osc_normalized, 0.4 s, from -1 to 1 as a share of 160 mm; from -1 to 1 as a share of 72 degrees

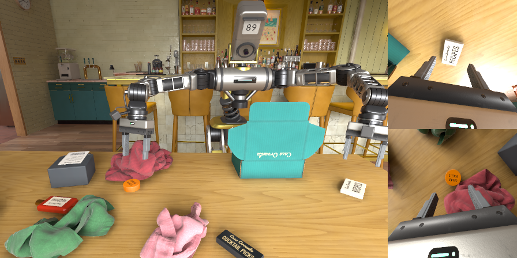R 520 -485 117, 19 -8 -98, -44 -90 -1, 73. L 576 279 104, 16 -15 -98, 71 70 1, 76. Base. Camera 1191 -316 402, -96 5 -28, 5 100 0

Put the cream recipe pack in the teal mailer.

[0.114, -0.071, -0.315, 0.000, 0.000, 0.000, -0.32, 0.118, -0.123, -0.265, 0.000, 0.000, 0.000, -0.37, 0.000, 0.000, 0.000]
